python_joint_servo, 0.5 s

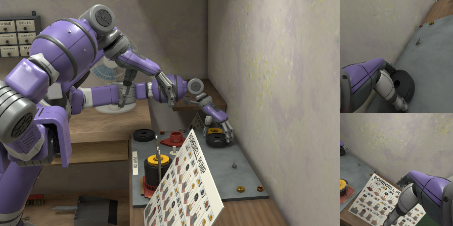R joints 35 121 50 115 117 -88 46, 379 -243 393, 0 0 -100, 100 0 0, 96, tips 15 -12 123, 21 106 124, 4 106 125, -13 107 122. L joints 112 47 -72 54 99 -61 -36, 680 334 42, 0 0 -100, -81 59 0, 89, tips 15 3 125, 24 -100 125, 6 -101 126, -10 -40 63. Torso joints 305. Base. Camera 344 -1233 707, 9 94 -33, 99 -10 -3
right.servo_j([0.616, 2.119, 0.880, 2.000, 2.037, -1.540, 0.805])
right.gripper.move(0.096)
right.move_thumb(0.015, -0.012, 0.123)
right.move_index(0.021, 0.106, 0.124)
right.move_middle(0.004, 0.106, 0.125)
right.move_ring(-0.013, 0.107, 0.122)
left.servo_j([1.957, 0.828, -1.257, 0.940, 1.727, -1.068, -0.628])
left.gripper.move(0.089)
left.move_thumb(0.015, 0.003, 0.125)
left.move_index(0.024, -0.100, 0.125)
left.move_middle(0.006, -0.101, 0.126)
left.move_ring(-0.010, -0.040, 0.063)
torso.move(0.305)
base.move(0.000, 0.000, 0.000)

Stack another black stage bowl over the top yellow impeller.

right.servo_j([0.615, 2.117, 0.879, 2.002, 2.036, -1.538, 0.806])
left.servo_j([2.065, 0.969, -1.307, 1.368, 1.641, -1.108, -0.268])
left.gripper.move(0.074)
left.move_thumb(0.016, -0.014, 0.126)
left.move_index(0.023, -0.088, 0.127)
left.move_middle(0.006, -0.095, 0.126)
left.move_ring(-0.010, -0.042, 0.058)
torso.move(0.306)
